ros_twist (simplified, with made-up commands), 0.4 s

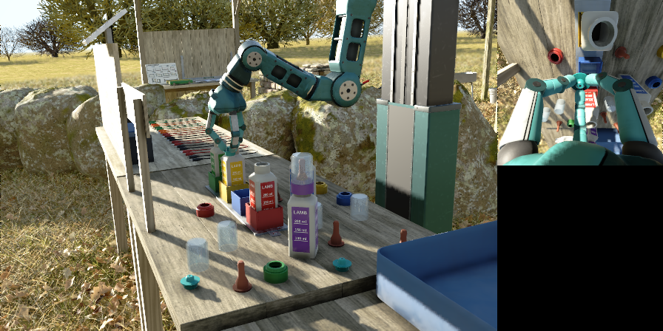R 436 -59 979, 0 1 -100, -87 49 0, 20, tips 0 -17 150, 17 10 151, -16 9 151. Base. Camera 813 1099 1250, -33 -91 -26, -93 36 -5

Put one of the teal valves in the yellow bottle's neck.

twist: {linear: {x: -0.063, y: -0.150, z: 0.050}, angular: {x: 0.00, y: -0.01, z: -0.33}}
gripper: {position: 0.005}
thumb: {thumb_x: 0.000, thumb_y: 0.000, thumb_z: 0.000}
index: {index_x: 0.000, index_y: 0.000, index_z: 0.000}
middle: {middle_x: 0.000, middle_y: 0.000, middle_z: 0.000}
cmd_vel: {linear: {x: 0.000, y: 0.000}, angular: {z: 0.000}}
